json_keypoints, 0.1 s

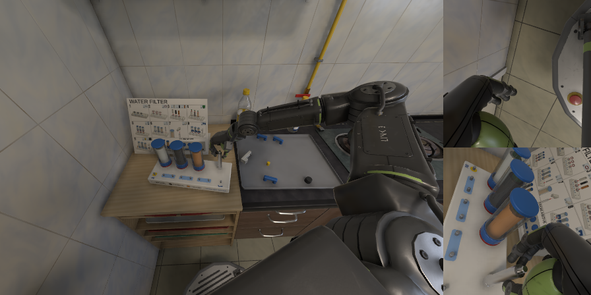R 494 -211 968, 0 -1 -100, 83 56 -1, 22, tips 15 28 124, 24 65 125, 7 66 125, -10 40 66, -22 39 59. L 28 257 493, -76 -24 -61, -39 -59 71, 96, tips 15 12 123, 21 -106 124, 4 -106 125, -13 -107 122, -28 -104 102. Base. Head -25 45. Camera 96 -35 1447, 64 -30 -71, -42 -91 0
{"right": {"points": [493.9, -209.7, 1087.5, 476.2, -223.3, 967.7, 511.2, -199.5, 967.3], "thumb": [15.2, 28.1, 124.2], "index": [24.2, 65.5, 125.5], "middle": [6.6, 65.5, 125.1], "ring": [-9.6, 40.1, 65.5], "little": [-21.6, 39.4, 59.0]}, "left": {"points": [119.2, 285.4, 565.8, 5.8, 222.8, 534.2, 50.6, 290.9, 451.7], "thumb": [15.0, 12.1, 123.1], "index": [21.1, -105.7, 124.2], "middle": [4.0, -106.2, 125.3], "ring": [-12.5, -106.9, 121.5], "little": [-28.1, -104.4, 102.2]}, "base": [0.0, 0.0, 0.000], "head": [-0.436, 0.785]}

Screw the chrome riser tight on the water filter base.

{"right": {"points": [494.3, -210.4, 1087.5, 476.6, -223.9, 967.7, 511.2, -199.2, 967.3], "thumb": [15.3, 27.8, 124.2], "index": [24.2, 65.4, 125.5], "ring": [-9.6, 40.2, 65.2], "little": [-21.5, 40.0, 58.7]}, "left": {"points": [118.8, 285.1, 565.7, 5.4, 222.5, 534.2, 50.1, 290.6, 451.6]}, "base": [-0.1, 0.1, 0.000], "head": [-0.434, 0.785]}
